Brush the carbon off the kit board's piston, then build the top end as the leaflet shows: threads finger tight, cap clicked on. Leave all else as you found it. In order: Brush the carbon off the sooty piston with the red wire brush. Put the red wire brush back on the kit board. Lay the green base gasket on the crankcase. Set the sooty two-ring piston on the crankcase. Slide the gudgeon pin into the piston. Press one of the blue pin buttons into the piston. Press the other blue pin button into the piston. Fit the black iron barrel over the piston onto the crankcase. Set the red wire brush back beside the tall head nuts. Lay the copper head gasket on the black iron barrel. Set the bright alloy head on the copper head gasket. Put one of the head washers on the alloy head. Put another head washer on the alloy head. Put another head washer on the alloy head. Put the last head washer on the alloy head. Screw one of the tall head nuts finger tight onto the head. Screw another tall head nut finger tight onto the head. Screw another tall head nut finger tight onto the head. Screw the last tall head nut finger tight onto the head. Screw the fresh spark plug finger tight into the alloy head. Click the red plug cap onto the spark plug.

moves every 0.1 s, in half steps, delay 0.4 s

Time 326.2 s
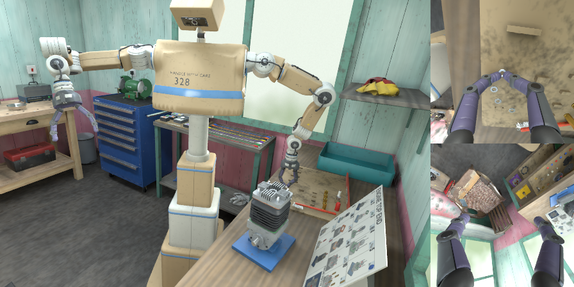C521 R384578457530589466594478525120t500432646i500568647e348526529 L607664536501600500596499471001t500509646i500491646e624542522

L499494502
L499486502
L499478502
L499476502
L499484502
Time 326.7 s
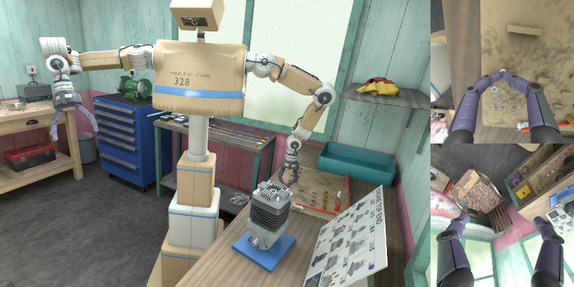C521 R384578457530589466594478525120t500432646i500568647e348526529 L607664536500600500596500471000t500508646i500492646e624542522

hold
hold
hold
L497478497499500502500
L492456487
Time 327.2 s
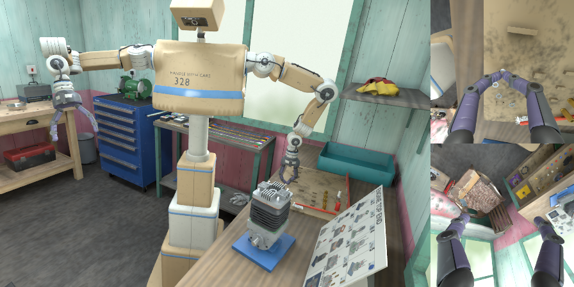C521 R384578457530589466594478525120t500432646i500568647e348526529 L607660536500600500596500471000t500508646i500492646e626538523

L480446461498496499500
L467446437496492501500
L460444427494490500500
L457442423494490500500
L458442422493490502500
L456444421495490502500
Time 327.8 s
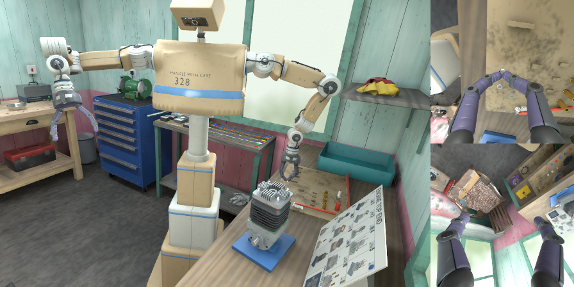C521 R384578457530589466594478525120t500432646i500568647e348526529 L605652531500600499596500472000t500508646i500492646e628531524

L456444421496490501500
L456442421494492500500
L458442422494492500500
L459444424496490501500
L458444422496490501500
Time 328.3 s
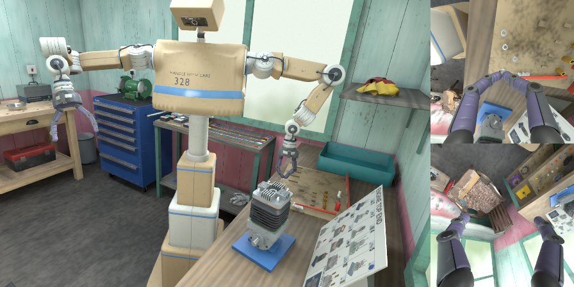C521 R384578456530589466594478525120t500432646i500568647e348526529 L593637510499600494598499481000t500508646i500492646e629523524

L459444424496490501500e473514427
L458442422494490500500
L459444424494490498500
L458444426496490499500e459486418
L458444422496490501500e454464420
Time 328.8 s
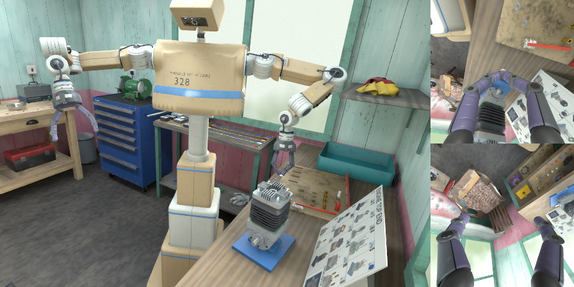C521 R384578456530589466594478525120t500432646i500568647e348526529 L581622488499599488599499490000t500508646i500492646e626527513

L458444422494490500500e451446423
R501498503 L457450423494490500500e448446431
L460466422494490500500e445452440
L461486429493492502500e444456448
L473502450496494501500e458474464
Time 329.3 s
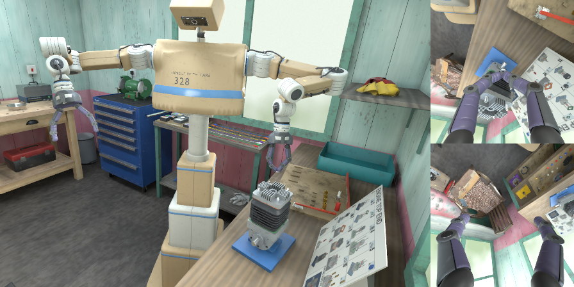C521 R384578456530589466594478525120t500432646i500568647e348525529 L569607465500599483600499499000t500508646i500492646e616524492

L485508471497496501500e477492481
L494506487
L499502496497500501500
hold
hold
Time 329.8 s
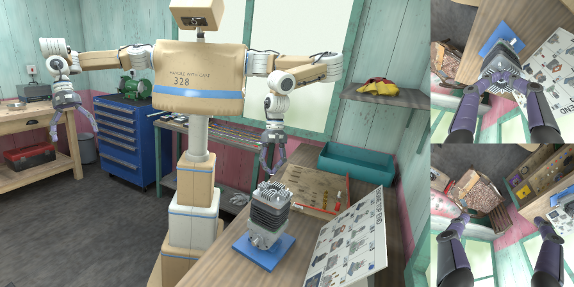C521 R384578456530589466594478525120t500432646i500568647e348525529 L559600446502598479600499508000t500508646i500492646e603512477

hold
L502508507498500499500
L502518511494500498500
L500520511494500500500
L500516511494500500500
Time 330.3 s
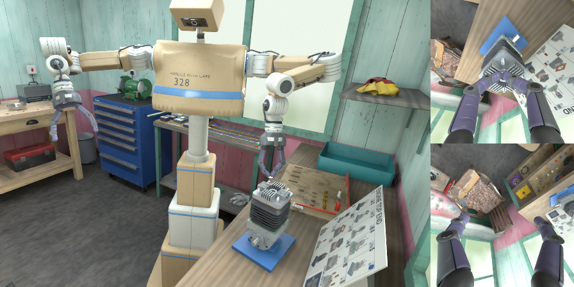C521 R384578456530589466594478525120t500432646i500568647e348526529 L557602443502597477600500508000t500508646i500492646e601512476

L503508510
hold
L501498503
hold
hold
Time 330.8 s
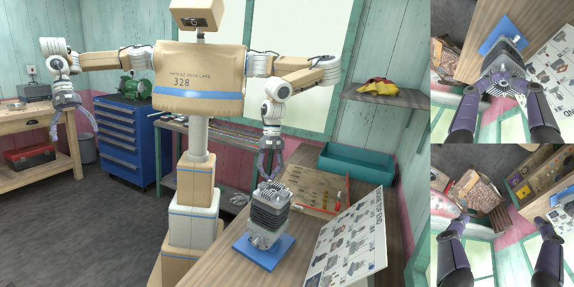C521 R384578456530589466594478525120t500432646i500568647e348526529 L557606445502596473600500508000t500508646i500492646e602515476

L502502501
L502508501
hold
hold
hold
Lt500496498i500506497
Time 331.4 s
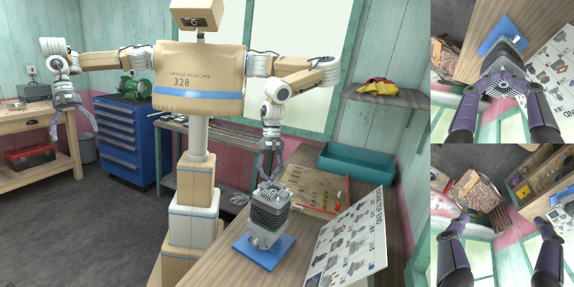C521 R384578456530589466594478525120t500432646i500568647e348526529 L558607445503596473600500508000t500508646i500492646e602515476

Lt500500499i500501499
Lt500506500i500495500
Lt500507500i500493500
Lt500507501i500493501
hold
Li500496501
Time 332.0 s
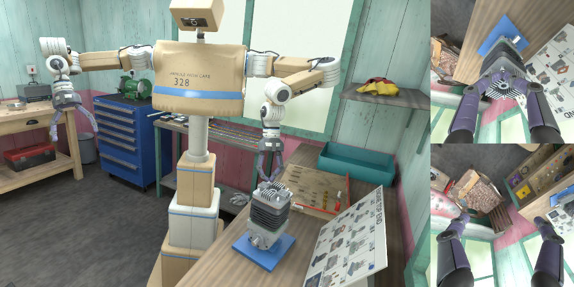C521 R384578456530589466594478525120t500432646i500568647e348526529 L558607445503596473600500508000t500508646i500492646e601516476

Li500495501
L502488505
L507470511501496503500t500502501i500495502
L518466534503488503500t500501500i500499501
L534480565506478506500i500501500
L543504583508474507500
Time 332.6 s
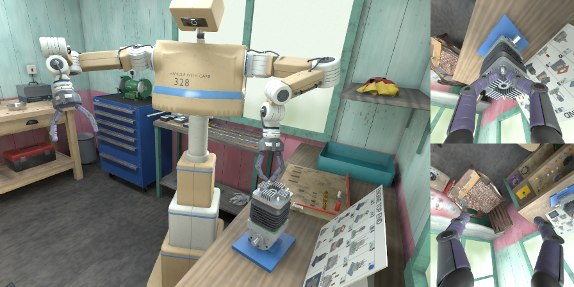C521 R384578456530589466594478525120t500432646i500568647e348526529 L558607445503596473600500508010t500514646i500487646e601516476

L543530587508472507500t500499500
L543548583506470506500e538528543
L543556583509470505500e537528545
L540558580509474505500e535530551
L541562582507474505500
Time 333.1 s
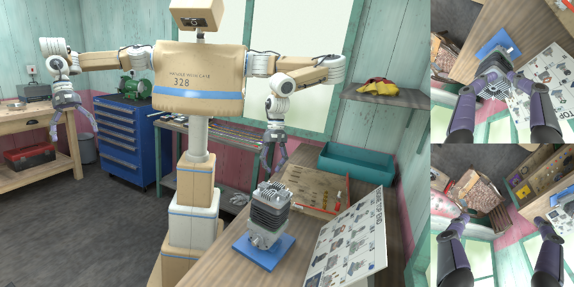C521 R384578456530589466594478525120t500432646i500568647e348526529 L564603457502597477597503522016t500516646i500484647e610514484

L540560580506474506500
L540558580506472506500
L540560580507472505500
L538560579507474505500
L538558579507474505500
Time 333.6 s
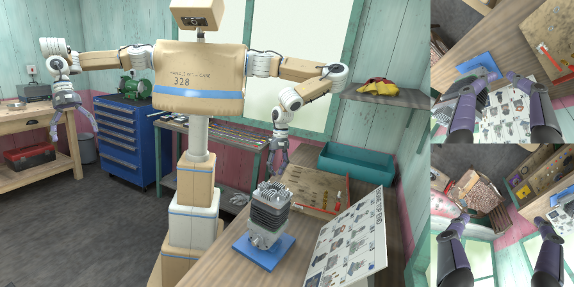C521 R384578456530589466594478525120t500432646i500568647e348526529 L575619479502599484588506548014t500515646i500484647e620523498

L538556579507472505500
L538558579505472504500e506514532
L539558577506472502500e502522524
L539556577506474502500
L533552569505476504500
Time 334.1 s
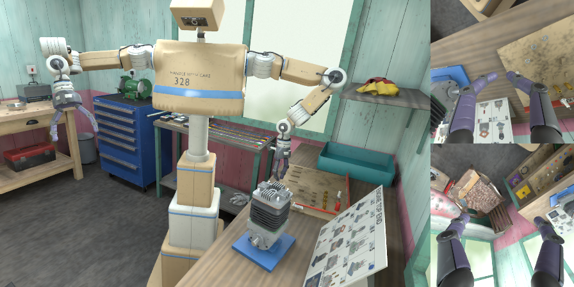C521 R384578456530589466594478525120t500432646i500568647e348526529 L584634499502600491574505567014t500515646i500484647e626527514

L528542559505480504500
L520530545504486501500
L510518527502490501500
L504506514
hold
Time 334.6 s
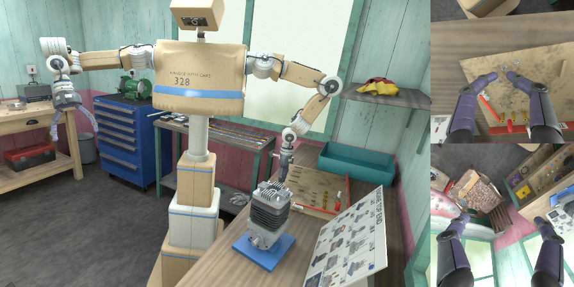C521 R384578456530589466594478525120t500432646i500568647e348526529 L596652522501600498552501585014t500515646i500484647e626533519

L499498502
hold
L502508501
L504526501
L504534501
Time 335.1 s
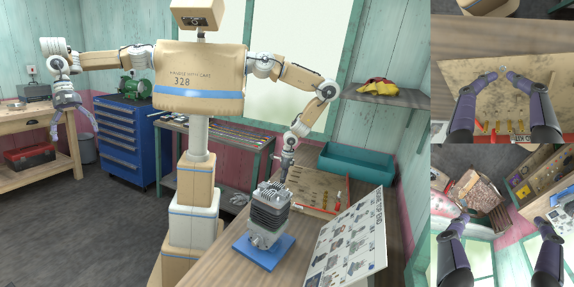C521 R384578456530589466594478525120t500432646i500568647e348526529 L599657528500600500545500589014t500515646i500484647e625537519

L502530501
L501520503
hold
L499500502500502500500t500501500
Li500501500
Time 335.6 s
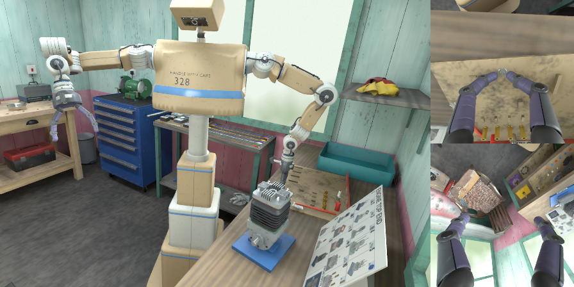C521 R384578456530589466594478525120t500432646i500568647e348526529 L600663528500600500546500589014t500515646i500484647e624541518

Lt500495500i500505500
Lt500496500
Lt500496500
Lt500495500i500505500
Li500505500
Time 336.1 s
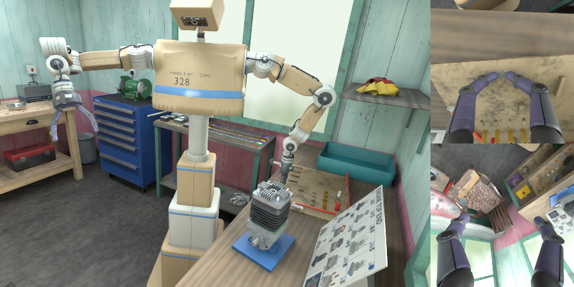C521 R384578456530589466594478525120t500432646i500568647e348526529 L600664528500600500546500589014t500515646i500485646e623543517

Lt500496500
Lt500496500i500505500
Lt500499499i500502499
Lt500496498i500507497
L502502501t500495497i500508496
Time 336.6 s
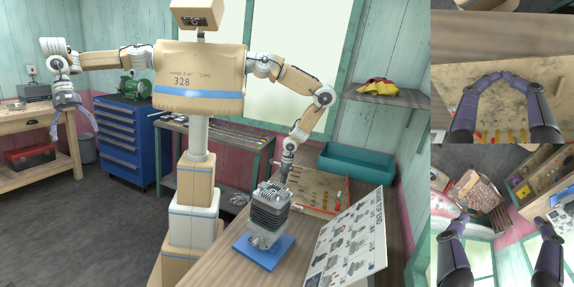C521 R384578456530589466594478525120t500432646i500568647e348526529 L600664528500600500546500589001t500508646i500491647e623543517

L502498501
L502490501
L502482501
L499476502
L499480502
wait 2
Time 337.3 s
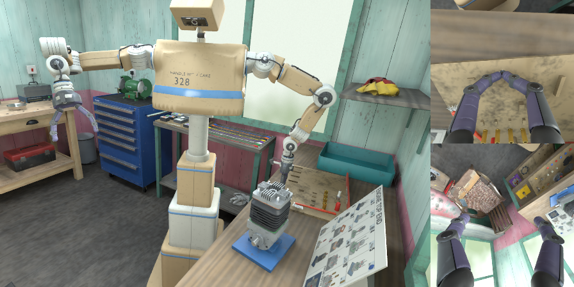C521 R384578456530589466594478525120t500432646i500568647e348526529 L600663528500600500546500589000t500508646i500491647e623542517

hold
L497476497500498500500
L492454487
L482444466500494500500
L470444447500490500500
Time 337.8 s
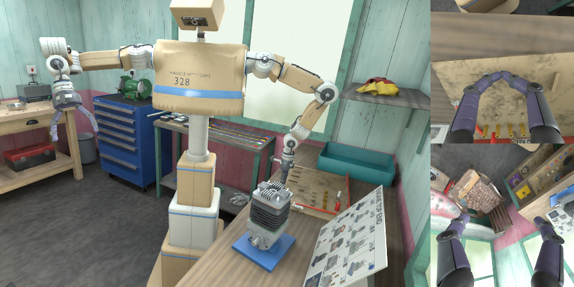C521 R384578456530589466594478525120t500432646i500568647e348526529 L600660528500600500546500589000t500508646i500491647e624539518

L463440432500488500500
L460438427500488500500
L460440427500488500500
L460440427500488500500
L460440427500488500500
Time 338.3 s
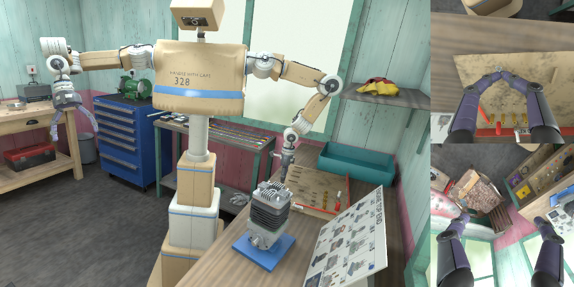C521 R384578457530589466594478525120t500432646i500568647e348526529 L596649521500600500542500591000t500508646i500491647e627531520

L460440427500486500500
L460440427501486498500
L461438425501488498500
L462438427503488499500
L461440429502488501500e465482430
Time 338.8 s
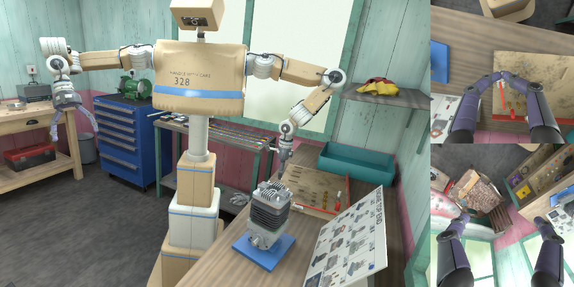C521 R384578456530589466594478525120t500432646i500568647e348526529 L585633500500600499532501595000t500508646i500491647e626528514

L459438428500488500500e458466426
L458438426501486498500e454452425
L459440428501486498500e452444432
Re501500498 L460442427498488499500e447436439
L458454422498488499500e440438443
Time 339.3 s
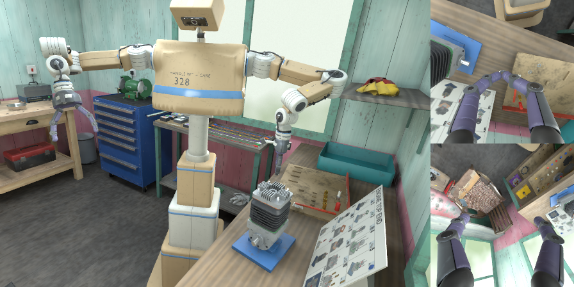C521 R384578456530589466594478525120t500432646i500568647e348526529 L574617479499600500520500598000t500508646i500491647e619527497

L455468416500486500500e433452445
L454482414500486500500e431478448
L453492411497486501500e425492453
L456500419497486501500
L463500430498488499500
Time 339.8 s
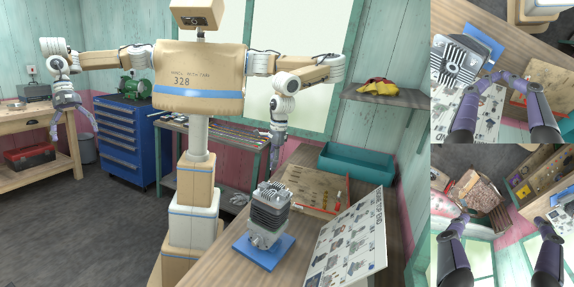C521 R384578456530589466594478525120t500432646i500568647e348525529 L562602458501600500508500600000t500508646i500491647e605511480

L474504453498492499500
L486510474497496501500
L495508490497498501500
L501504498
hold
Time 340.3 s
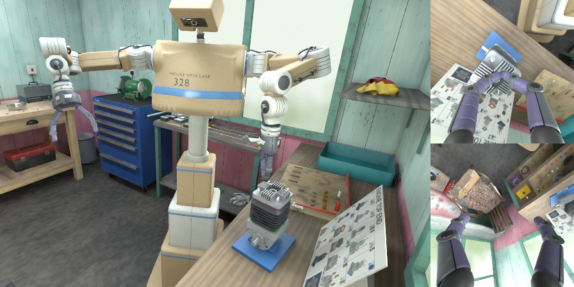C521 R384578456530589466594478525120t500432646i500568647e348526529 L550600435501600500494500600000t500508646i500491647e586508468

hold
hold
hold
hold
L505498504
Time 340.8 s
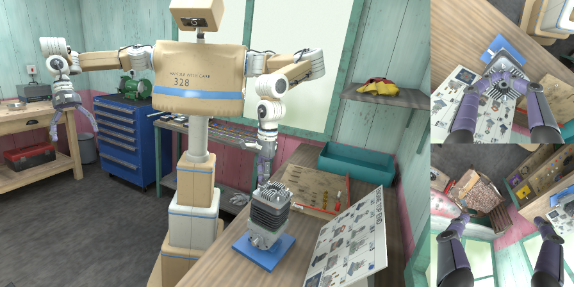C521 R384578456530589466594478525120t500432646i500568647e348526529 L547602431500600499492501600000t500508646i500491647e582510466

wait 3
L499506504
L496514505
L497518503501500503500
L497516503
hold
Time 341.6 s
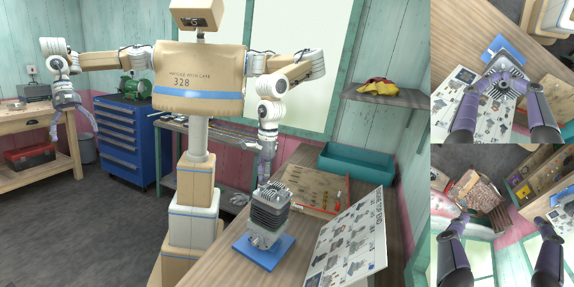C521 R384578456530589466594478525120t500432646i500568647e348526529 L548602431500600499492501600000t500508646i500491647e582510466

hold
L501498503
hold
hold
L501500503
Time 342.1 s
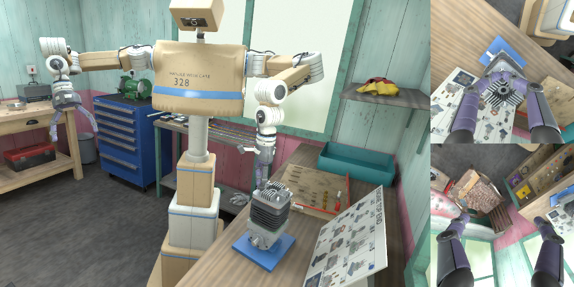C521 R384578456530589466594478525120t500432646i500568647e348526529 L546606431499600500492500600000t500508646i500491647e581513465

L501504503498500499500
L501506503
L503506503
hold
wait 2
Lt500496498i500506497
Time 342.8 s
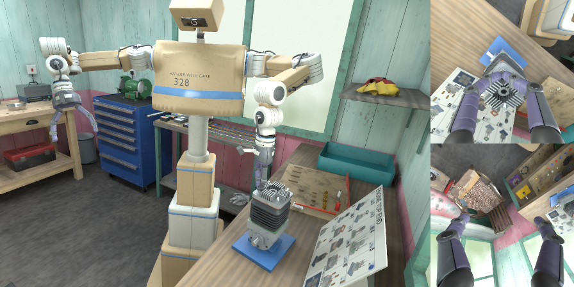C521 R384578456530589466594478525120t500432646i500568647e348526529 L546607431500600499492501600000t500508646i500492646e581514465

Lt500501499i500501498
Lt500506500i500495500
Lt500507501i500493501
Lt500507501i500493501
hold
Lt500501500
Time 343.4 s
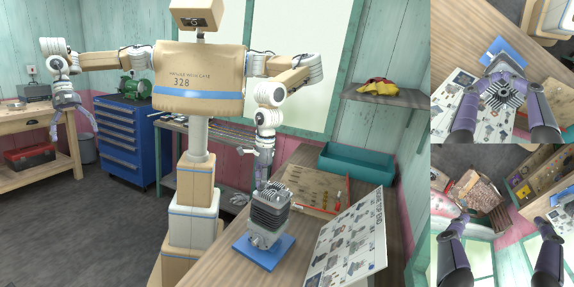C521 R384578456530589466594478525120t500432646i500568647e348526529 L546607431500600499492501600000t500509645i500492646e581514465

Lt500501500
L507488505500502500500
L513468505500504500500
L534464506500512500500
L563478507500526500500
L585492511500534500500e551484524
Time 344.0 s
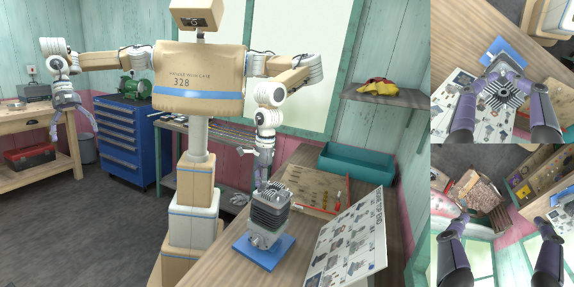C521 R384578456530589466594478525120t500432646i500568647e348526529 L546607431500600499492501600013t500515646i500485646e581514465

L593496512500536500500
L594496516501538498500
L591498524501538498500
L589498531501540498500
L584500538500538500500
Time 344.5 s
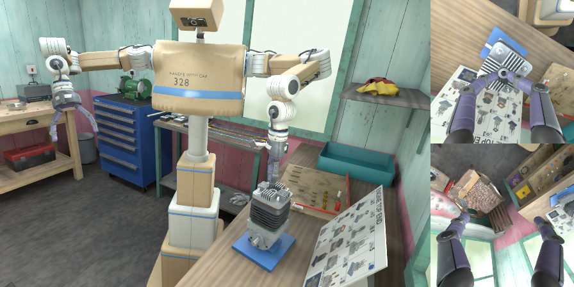C521 R384578456530589466594478525120t500432646i500568647e348525529 L558602432500600499509501600014t500516646i500485646e590509470

L580510545500538500500
L576526550501538498500
L571540557501538498500
L567550564500540500500e546540556
L558552569500538500500
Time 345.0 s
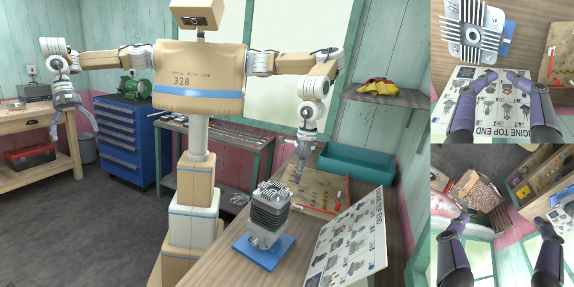C521 R384578456530589466594478525120t500432646i500568647e348525529 L580602437500600499541501591014t500516646i500485646e607508481

L553554578501538498500
L544552581501540498500
L536552585500540500500
L526554588500538500500
L519552590500538500500
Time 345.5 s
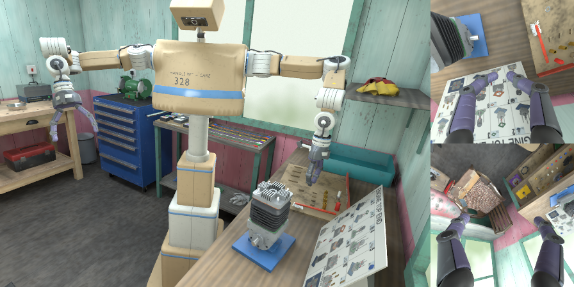C521 R384578456530589466594478525120t500432646i500568647e348525529 L601614454499600499573501568014t500516646i500485646e620516497

L511552591500538500500
L502552592500538500500
L493552591500538500500
L485552590499538502500
Re503500497 L478552588499538502500e499520508
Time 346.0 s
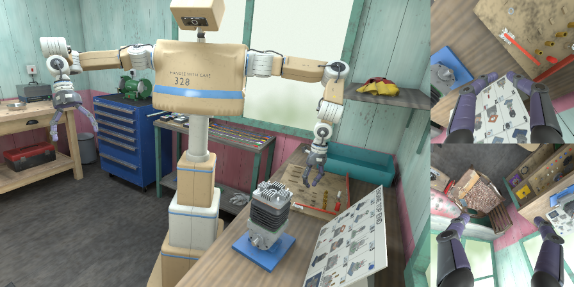C521 R384578456530589466594478525120t500432646i500568647e348525529 L610627474500600500591500541014t500516646i500485646e627521513

L470552585500538500500e495528502
L463552580500538500500
L461548575500534500500
L464538561500528500500
L472526543499522502500
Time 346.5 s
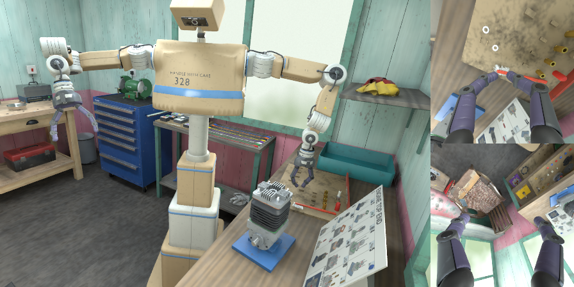C521 R384578456530589466594478525120t500432646i500568647e348525529 L608644501500600500600500502014t500516646i500485646e628525519

L482516528499514502500
L493506513
L499500504
hold
hold
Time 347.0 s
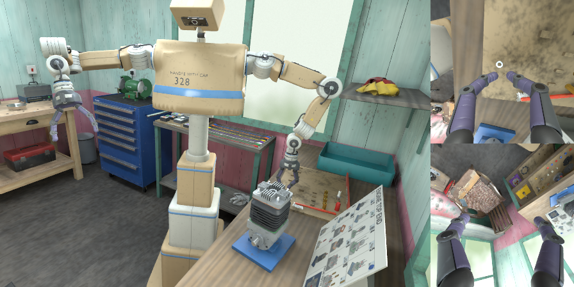C521 R384578456530589466594478525120t500432646i500568647e348525529 L599656518500600500596500473014t500516646i500485646e625535516

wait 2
L499498502
L497498501
hold
L500498500
hold
L501502503
L504516501
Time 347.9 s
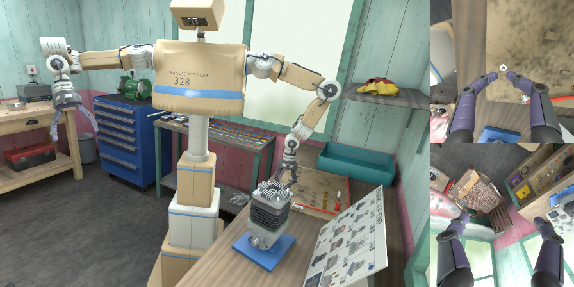C521 R384578456530589466594478525120t500432646i500568647e348525529 L598657519500600500596500471014t500516646i500485646e625536515

L504532501
L502534501
L500526500
L499512502
L499502502499500497500
hold
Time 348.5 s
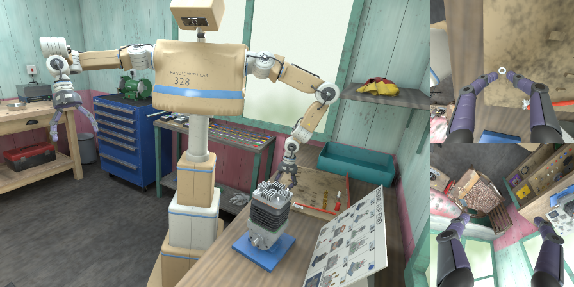C521 R384578456530589466594478525120t500432646i500568647e348525529 L598662519500600500596500471014t500516646i500485646e623539514

hold
Li500500501
Lt500496501i500504501
hold
Lt500495500i500505500
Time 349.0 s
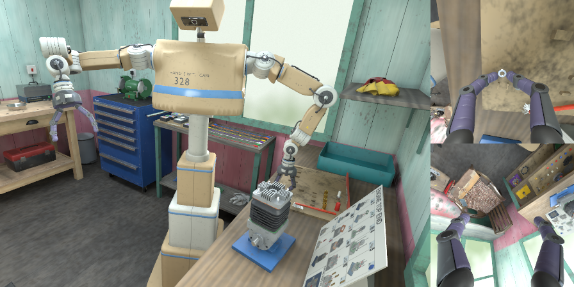C521 R384578456530589466594478525120t500432646i500568647e348525529 L598664519501600500596499471014t500516646i500485646e622543513

Lt500494500i500506500
Lt500494500i500506500
Lt500494500i500505500
Lt500498499i500502499
Lt500495498i500507497
Lt500493497i500509496
